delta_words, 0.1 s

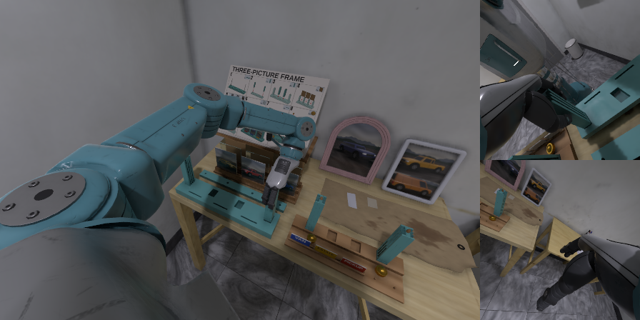R 468 322 -133, 0 100 0, 77 0 64, 96, tips 15 -12 123, 21 106 124, 4 106 125. L 102 472 390, -1 100 -2, 47 3 88, 28, tips 17 -28 123, 26 -71 125, 5 -71 124. Base. Head 51 39. Camera 604, 0 63 77, 100 0 0

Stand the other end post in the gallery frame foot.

R right 0t500500500m500500500 L down 3 close 15t501477491i498511497m500511496 B500500500
